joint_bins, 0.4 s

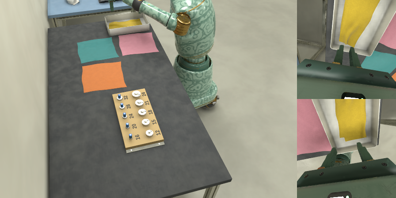R joints 121 19 -70 109 -127 139 22, 453 -43 145, 0 0 -100, 34 -94 0, 60. L joints 125 -15 -76 27 139 -136 -66, 651 -38 146, -1 -1 -100, -33 94 -1, 18. Torso joints 119. Base. Camera 250 1759 1078, 5 -69 -72, -100 -7 0

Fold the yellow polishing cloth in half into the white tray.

129 127 128 127 128 128 129 140 127 132 128 136 130 128 132 42 128 136 110 126
